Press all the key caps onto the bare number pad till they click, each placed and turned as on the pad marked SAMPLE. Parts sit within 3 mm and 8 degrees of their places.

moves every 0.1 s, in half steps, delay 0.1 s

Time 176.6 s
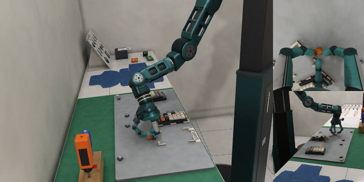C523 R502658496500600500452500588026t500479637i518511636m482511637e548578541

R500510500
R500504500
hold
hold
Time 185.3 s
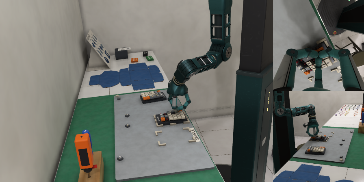C523 R539655541500600500557500418003t500490636i509505636m491505636e598594572

R500516500i500500501
hold
R500514500502500498500i499500500m501499500
Rt500502499i497498498m504498498
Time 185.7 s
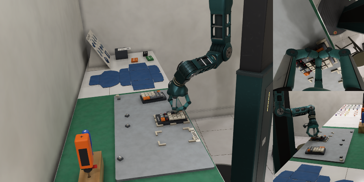C523 R539655541499600500557500418003t500490635i509505635m491505635e598594571

Rt500504498i494497497m506497497
R500510500
R500500500
R502488500i495497498
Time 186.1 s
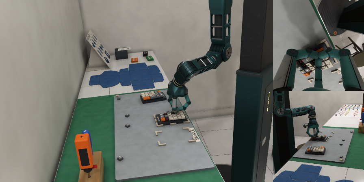C523 R539656541500600500557501418001t500492634i508505634m492504634e597594571

R500472500t500498500i499499499m501499499
R500462500t500492501i505503500m494503500
R500474500t500488503i510506502m490506502
R502490500t500490502m490506502
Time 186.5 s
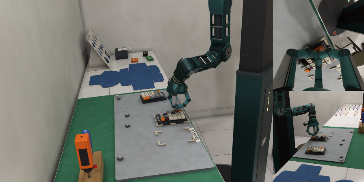C523 R539651541500600500557500418003t500490635i508505634m492505634e597594571

hold
hold
R486488510498504498500
R470474524498510498500
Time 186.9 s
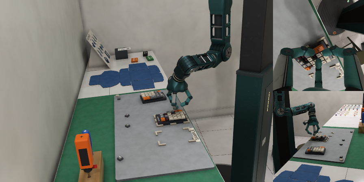C523 R539650541500600501557500418024t500480637i518510637m483510636e598594571

R450462539500520500500
R436456552502528500500
R420450564502534500500
R411448572502538502500
